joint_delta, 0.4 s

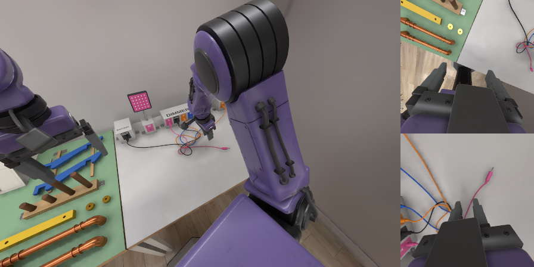R joints 155 -8 -21 118 14 -45 94, 424 -394 898, -4 -25 -97, -99 16 0, 28. L joints 154 16 56 92 2 -103 86, 422 41 1118, 0 0 -100, 0 -100 0, 94. Torso joints 662. Base. Head -42 46. Camera 110 -54 1380, 52 -47 -71, -67 -74 0

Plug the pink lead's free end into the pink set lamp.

R461502401563580513633500 L500500500500499501500500 B500500500
